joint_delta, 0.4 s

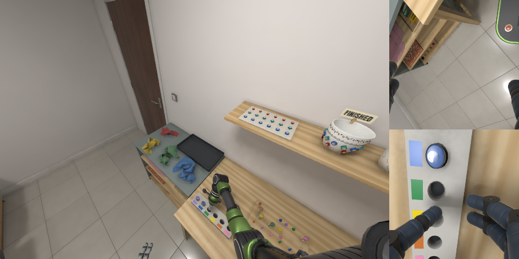R joints -6 11 67 24 -106 40, 461 -141 872, 4 -2 -100, 83 -55 4, 28, tips 0 -23 145, 12 22 146, -12 22 146. L joints -6 -56 137 0 -92 1, 166 212 1011, 48 -5 -88, -87 8 -48, 126, tips 0 75 145, 12 -74 147, -12 -74 147. Torso joints 829. Base. Camera 116 -2 1845, 76 -3 -65, -4 -100 0

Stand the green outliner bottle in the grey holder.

R671405641314421188501t500500500i500501500m500500500 L501500500500500499500
